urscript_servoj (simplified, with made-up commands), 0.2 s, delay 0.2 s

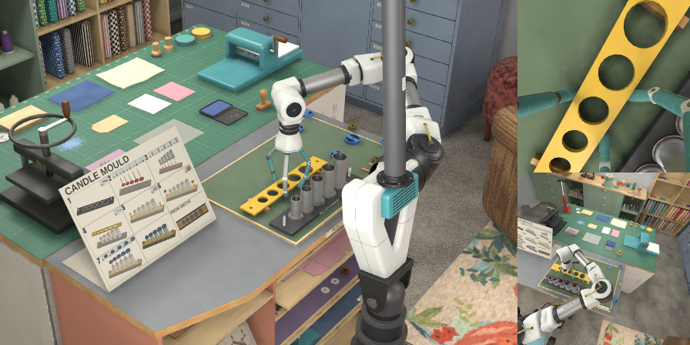R joints 120 50 -114 112 -79 79 57, 473 -166 882, 0 0 -100, -100 -2 0, 69, tips 0 -44 199, 33 21 199, -33 21 199. Torso joints 255. Base. Camera -770 1438 2275, 54 -64 -55, -76 -65 1
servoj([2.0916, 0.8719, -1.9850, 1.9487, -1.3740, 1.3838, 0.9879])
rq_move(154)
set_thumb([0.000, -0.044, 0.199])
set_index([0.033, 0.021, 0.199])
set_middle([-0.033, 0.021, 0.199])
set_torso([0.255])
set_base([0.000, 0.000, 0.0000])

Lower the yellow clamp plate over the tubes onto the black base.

servoj([2.0988, 0.8730, -1.9798, 1.9473, -1.3664, 1.3926, 0.9855])
rq_move(177)
set_thumb([0.000, -0.038, 0.198])
set_index([0.029, 0.018, 0.198])
set_middle([-0.030, 0.017, 0.199])
set_base([0.000, 0.000, 0.0001])
